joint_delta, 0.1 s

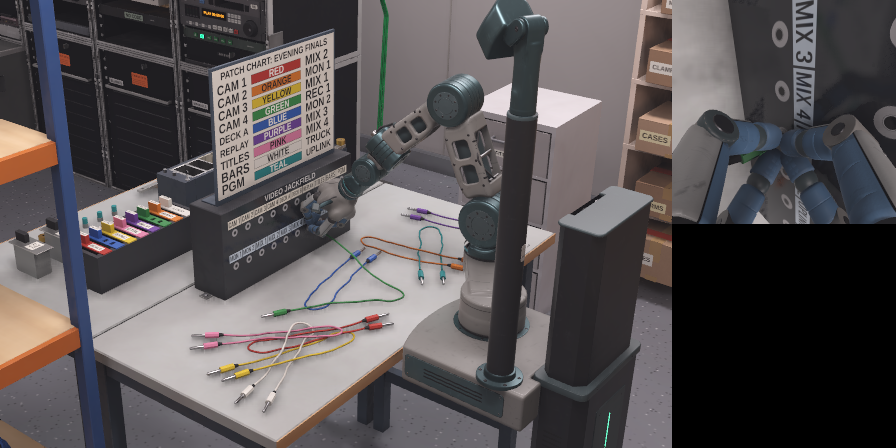R joints 54 -61 15 127 5 -4 51, 636 -102 943, 68 0 -73, 51 -71 48, 6, tips 0 -16 155, 8 0 153, 0 9 153, -14 0 155. Torso joints 580. Base. Camera -863 1605 2016, 58 -69 -43, -77 -64 0

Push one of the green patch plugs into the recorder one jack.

R496505517487500483500494t500519489i477500483m500476482r529500480 B500500500
